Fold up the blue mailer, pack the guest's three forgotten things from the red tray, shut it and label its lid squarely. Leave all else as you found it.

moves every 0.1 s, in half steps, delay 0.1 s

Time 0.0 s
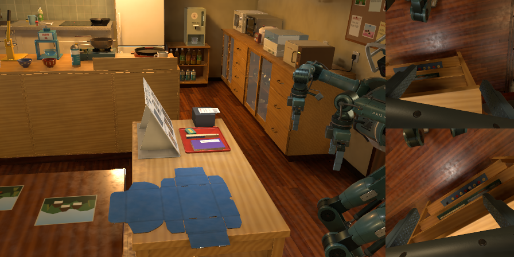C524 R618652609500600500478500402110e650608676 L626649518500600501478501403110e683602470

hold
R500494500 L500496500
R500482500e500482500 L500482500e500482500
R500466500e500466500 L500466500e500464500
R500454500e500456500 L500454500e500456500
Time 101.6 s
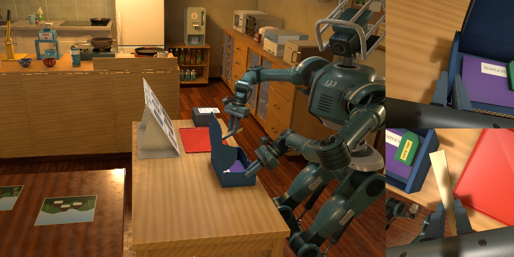C524 R552671621483597480423499564017e585623703 L557683551428568489485500599009e609624485

R503508379500450500500e443504402
R497506378499454502500
R491504378497464501500
R487502387498474499500
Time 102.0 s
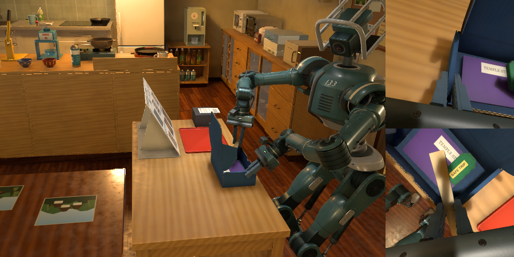C524 R554673595492597476405500531017e573625682 L557683551428568489485500599009e609624485

R491500431500486500500
R495498476
hold
hold
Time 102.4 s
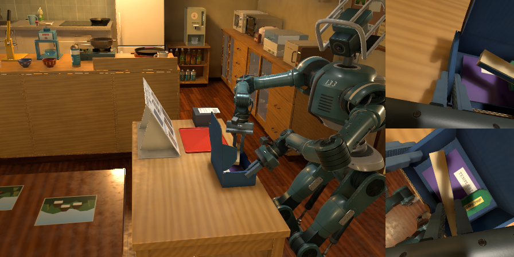C524 R552673579495597475402500518017e569625667 L557683551428568489485500599009e609624485

hold
hold
R501502503
hold
hold
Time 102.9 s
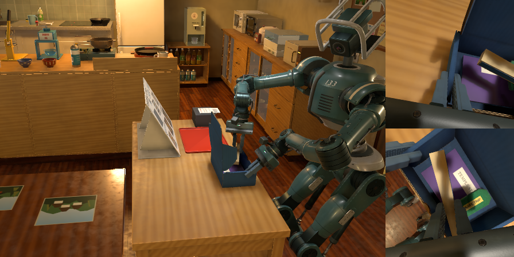C524 R552673580495597475402500519017e569626667 L557683551428568489485500599009e609624485

hold
R500518489
R503536479
R503550484
R500552496
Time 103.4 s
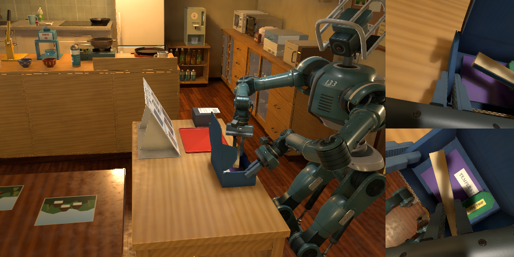C524 R553677577495597475402500519017e569627665 L557683551428568489485500599009e609624485

R500544500
R500532500
R500520500
R500514500
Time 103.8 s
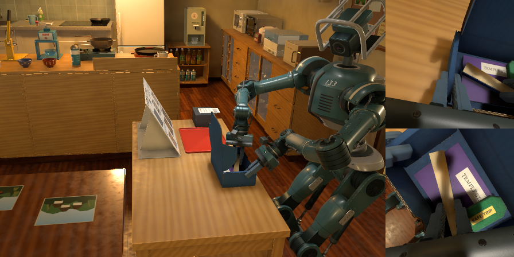C524 R553686577495597475402500519017e570632664 L557683551428568489485500599009e609624485

R500508500
hold
hold
R500500500
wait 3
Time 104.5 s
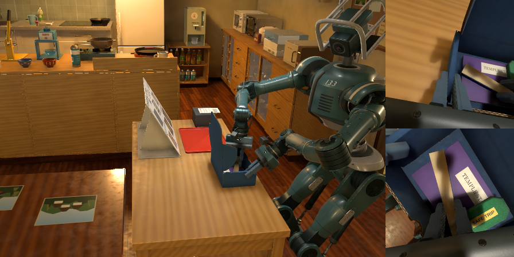C524 R553688577495597474402500519017e570633664 L557683551428568489485500599009e609624485

R500500500500500500510
R500500500500500500506
hold
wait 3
R500482500500500500537
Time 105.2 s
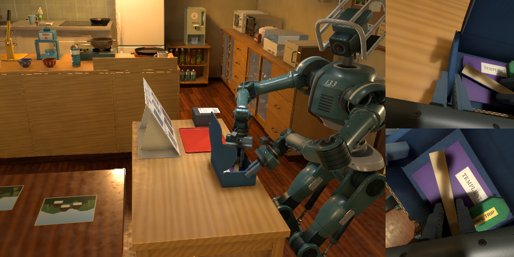C524 R553688577495597474402500519023e570633664 L557683551428568489485500599009e609624485

R500462500
R498442504
R498432514497498501500
R497438547482484501500
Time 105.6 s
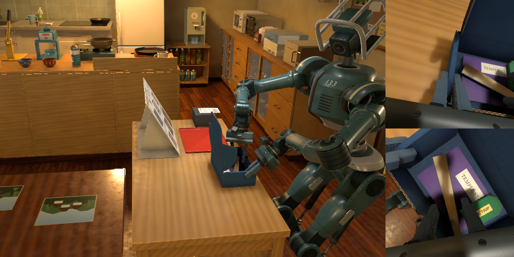C524 R553680577495597474402500519045e569629665 L557683551428568489485500599009e609624485

R493452580467470501500
R487466595454468499500
R478470593448472499500
R468472591443478496500
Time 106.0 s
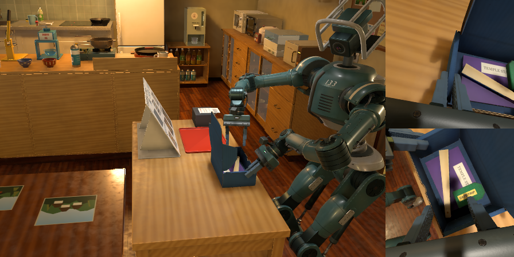C524 R551669592500589453400501501060e576628687 L557683551428568489485500599009e609624485

R457472588439484495500
R447476579440488493500
R439480565442490492500
R423486536449494491500
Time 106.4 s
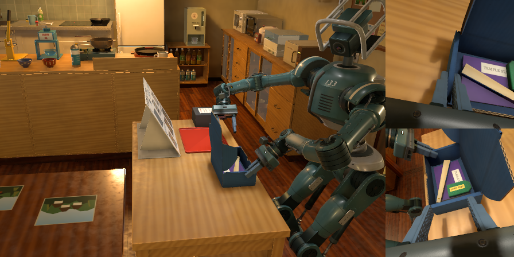C524 R542663611511560421401502488060e591634705 L557683551428568489485500599009e609624485

R409492508458496490500
R410498491470498489500
R418500483476500489500
R432500470480502491500
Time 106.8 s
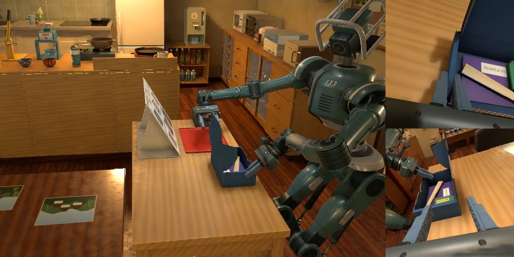C524 R524661616516531406401505484060e585641693 L557683551428568489485500599009e609624485

R453500444484500493500
R482498437490500498500
R522496464495500507500
R554496491497500512500
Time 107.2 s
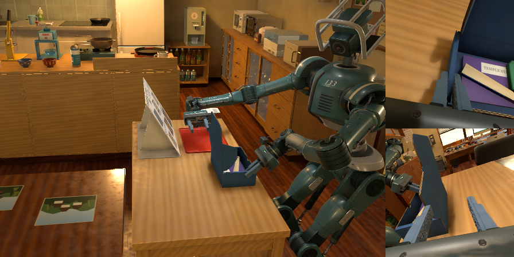C524 R513661606517517403402507484060e577641676 L557683551428568489485500599009e609624485

R563492495497500516500
R559490480497500516500
R553490464498500514500
R544488456499500513500
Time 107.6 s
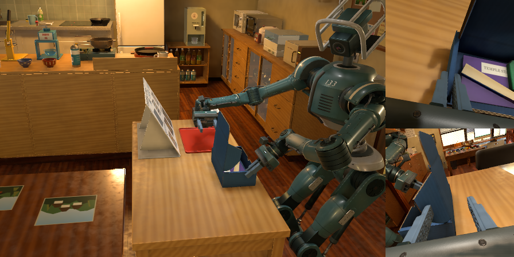C524 R525659604515517403401496484060e586647688 L557683551427568489485500599009e609624485

R530486452498498510500
R515486452
R500488452
R493492462
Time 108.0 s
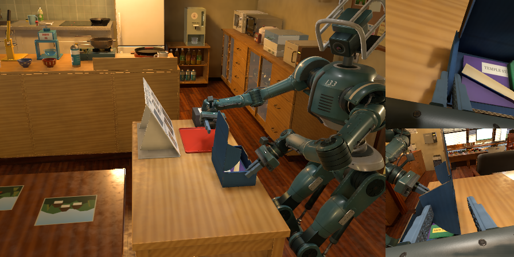C524 R532657594514517403402489484060e587648688 L558683551427568490485499599009e609624484

R494496480
hold
hold
hold
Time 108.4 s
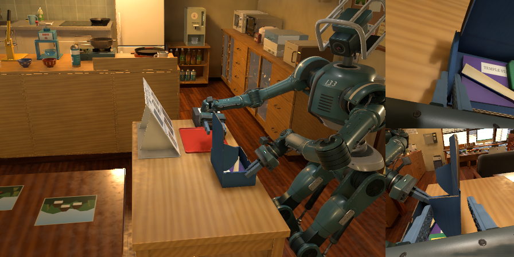C524 R531656589515517403402489483060e585648685 L557683551428568489485500599009e609624485

R501498498500502500460
R502498495500502500460
R501500492500500500460
R501500492500500500460
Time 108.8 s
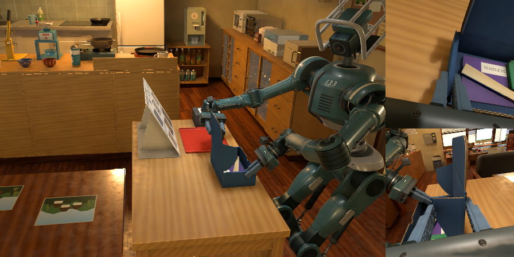C524 R531655589514517402402489484045e585648685 L557683551428568489485500599009e609624485

R501500494500500500490
R502500495500500500490
R503500493500500500490
R503498493500500500490
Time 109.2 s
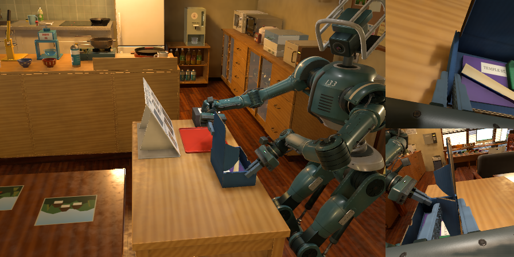C524 R531655587514517403402489484024e585648684 L557683551428568489485500599009e609624485

R502498496500500500490
R501500498500500500491
R501500498500500500492
hold
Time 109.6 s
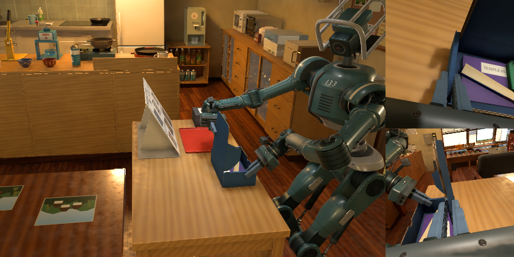C524 R531655587514517403402489484010e585648684 L557683551428568489485500599009e609624485

R500500500499500502497
hold
R498500499500502500500
hold
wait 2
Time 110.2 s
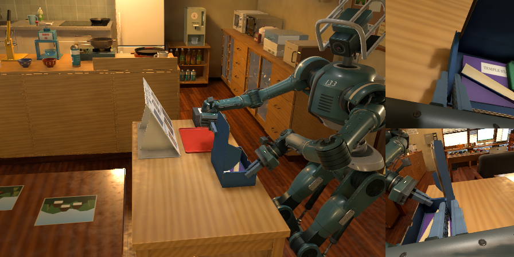C524 R531655587515517403402490483007e584648684 L557683551428568489485500599009e609624485

hold
R499500497
hold
hold
R499500497 L500500500500498500511
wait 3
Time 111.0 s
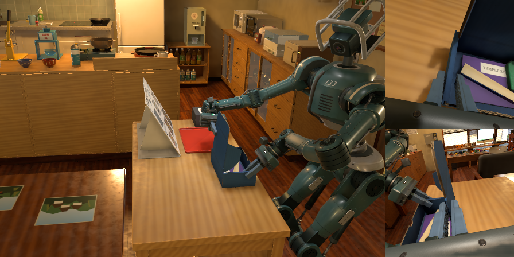C524 R531655586515517403402490483007e584648683 L557683551428568489484500599020e609624485

L508482501
L520448504
L523442503
L513470501
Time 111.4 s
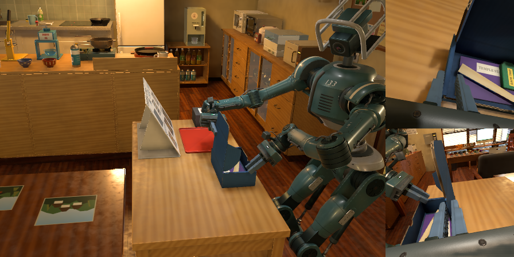C524 R531655586515517403402490483007e584649684 L560676551428568489484500599020e609622484

hold
hold
hold
hold
L496492485498526486480
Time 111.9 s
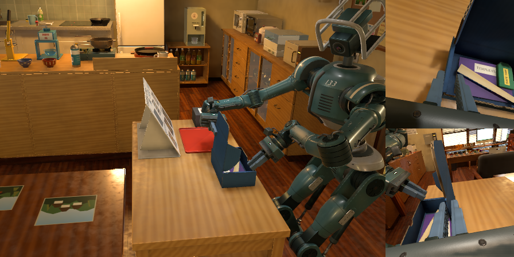C524 R531655586515517403402490484007e585649684 L561674551428568488484500599020e609621484

L494482469496552470500e570428435
L495476461498562466500e583422436
L497476462499562469500
L494478464500562476500
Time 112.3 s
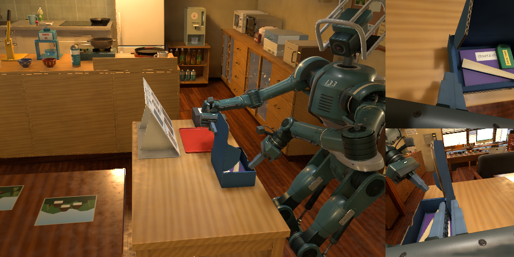C524 R531655586514517403402489484007e585649684 L560671545443582509521503598000e621609474

L490480467501562483500
L488486468504560495500
L484492471508558506500
L482494470510558511500
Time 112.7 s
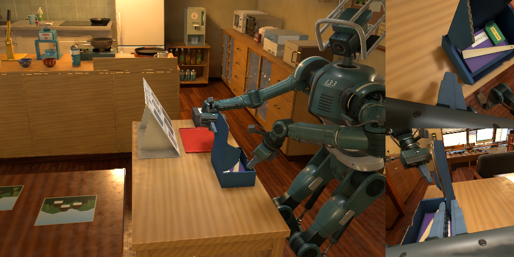C524 R531655586514517403402490484007e585649684 L557667537460586533561498579000e632604468

L482494470510556513500
L484492473511556514500
L480492480520556515500
L477488492529554517500
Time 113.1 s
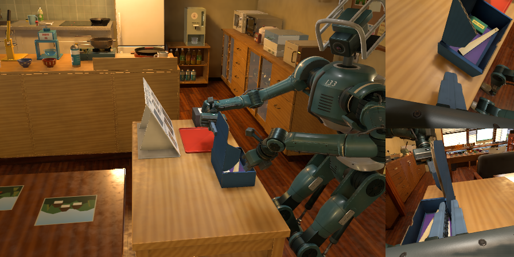C524 R531655586514517403402489484007e585649684 L553665531472579555588498547000e636607467

L474484510542542519500
L473482532547530517500
L473486560538520513500
L478490580525512509500
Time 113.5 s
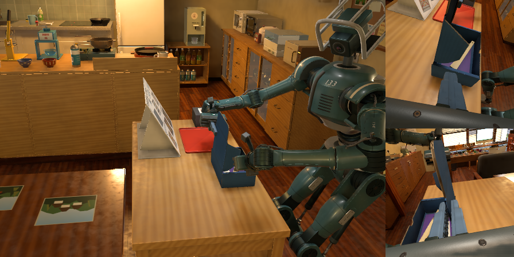C524 R531655586514517403402490484007e585649684 L548662535484554582598499520000e630616470

L490496581511506505500
L501500568
L497500556
L487500544
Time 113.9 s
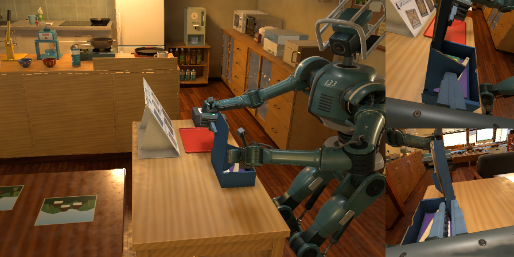C524 R531655586514517403402489484007e585649684 L546662551486547587599500516000e623620474

L478500536501500498500
L473498527
L479498517
L490498509
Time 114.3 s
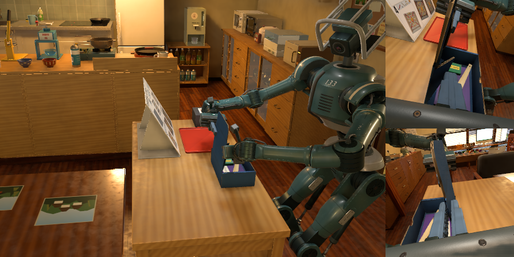C524 R531655586514517402402490484007e585648684 L541661559486547587599499516000e617621478

hold
hold
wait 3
L501500498
L510500491
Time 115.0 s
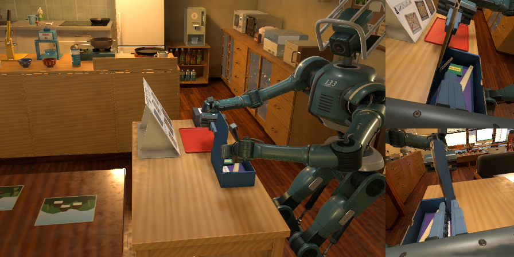C524 R531655586514517402402489484007e585648684 L541661559486547587599500516000e616621479

L521502483
L526502470
L525502459
L515500447
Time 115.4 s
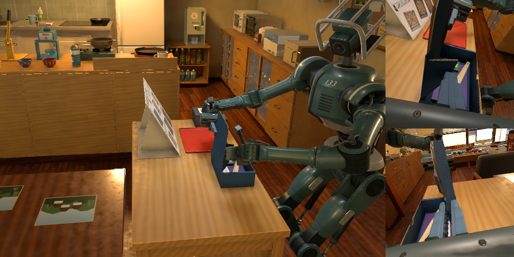C524 R531655586514517402402489484007e585649684 L545662554486547587599500516000e620621476

L506500448
L500500470
L500500491
hold
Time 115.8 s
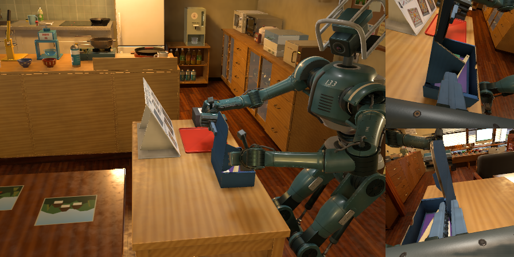C524 R531655586514517402402489484007e585649684 L546662546486547587599499516000e625621473

hold
hold
hold
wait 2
L479462482497506501500
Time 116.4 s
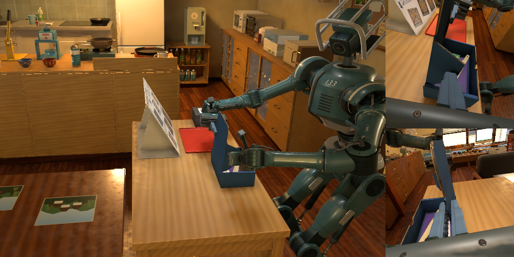C524 R531655586514517402402489484007e585649684 L546662546486547587599499516000e624621473

L461428465496512500500
L453418477489512500500e450454524
L453424501484508497500
L455428533477504497500
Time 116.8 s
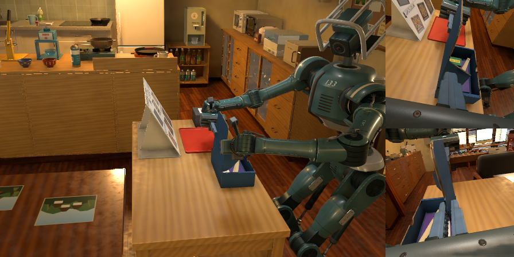C524 R531655586514517402402489484007e585649684 L538648541492552585600500509000e618615476

L460438561475500498500
L469454580479498497500
L479472591486498498500
L488488602
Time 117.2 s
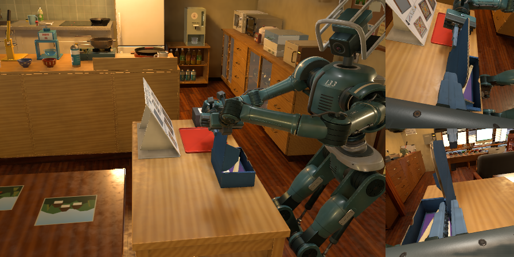C524 R531655586514517402402489484007e585649684 L530636555494566575600499509000e606604486

L495496609e466482542
L497500610e467486545
L499498602
L498500563
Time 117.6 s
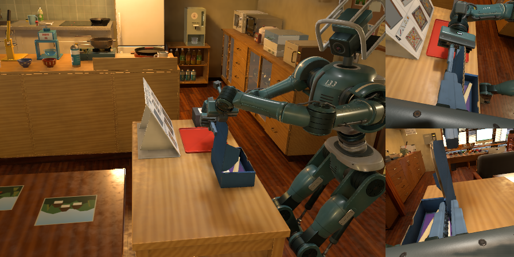C524 R531655586514517402402489484007e585649684 L529635579494567574600500509000e598600495

L500500520
hold
hold
L500500500
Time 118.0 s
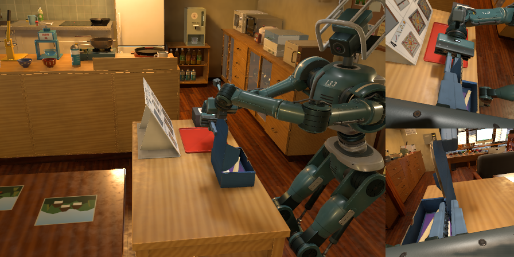C524 R531655586514517402402489484007e585649684 L529635584493567574600500509000e595600499

hold
Le499488502
Le504470502
L499498502e503454508
Le501454512
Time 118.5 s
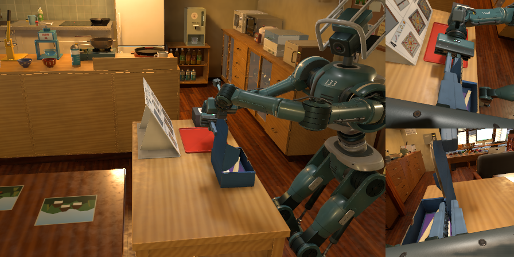C524 R531655586514517402402489484007e585648684 L529635584493567574600500509000e596597499

Le503456512
Le505456513
Le503456517
Le503458519
